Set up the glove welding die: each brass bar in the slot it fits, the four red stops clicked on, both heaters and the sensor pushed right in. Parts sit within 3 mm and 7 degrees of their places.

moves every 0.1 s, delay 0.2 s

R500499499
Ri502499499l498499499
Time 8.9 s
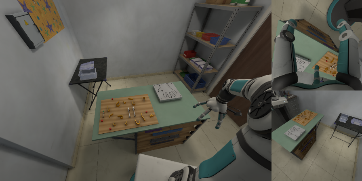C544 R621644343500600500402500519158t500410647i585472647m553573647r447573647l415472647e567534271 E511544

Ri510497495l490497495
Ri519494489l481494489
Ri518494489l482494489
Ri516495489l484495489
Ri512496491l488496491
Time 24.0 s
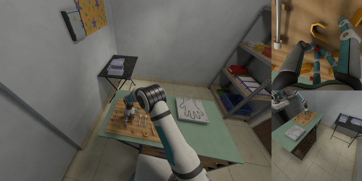C544 R485714381500600500422500563015t500483646i589471645m510513647r492511647l410470645e517576320 E511544

R499479501500498500500t500496500m502503500r498503500
R495470503500497500500t500498500i510497495r497504500l491497495
R486469511500491500500i516495491m500501500l487496492
R477474521500484500500t500501500i522493485m499500500r500499500l479493485
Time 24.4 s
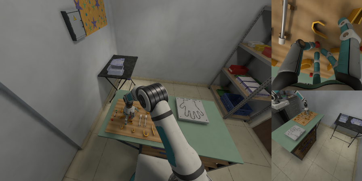C544 R485708382500600500421500561023t500479646i589471645m513516646r490514646l410470645e518573318 E511544

R470485527500480500500t500504501m497497501r502497501
R467493529500478500500r502497501l489497491
R469498527500479500500t500504500m497496500r502497500
R474499523500482501500t500503499m498498499r502497499
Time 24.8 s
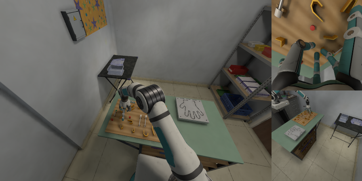C544 R473699392500600500408500539021t500481647i610464631m512515647r490514647l390464632e515575318 E511544

R481501516501487501500t500507497i497501502m496495497r504494497l502501502
R488503511501491501500t500501500i501500499m499499500r500499500l500500499
R493505506501495500500t500503498i499500501m497497498r502498498l501500501
R497505502501498500500t500498502i502499498m500501501r499502501l499499499
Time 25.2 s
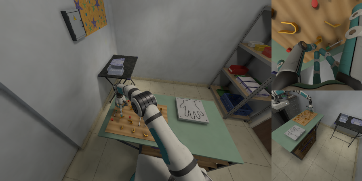C544 R463700401500600500401500516010t500487645i611464631m508511646r493510645l388464630e510589322 E511544

Ri501500499r499502501
R501500499m501501501
hold
hold
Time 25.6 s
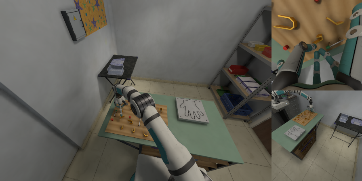C544 R461702403500600500401500512012t500486647i612464629m508511646r492511646l387463629e509594324 E511544

hold
R501500499
R501502499
R501508498500501501500
R501514498
R501519498
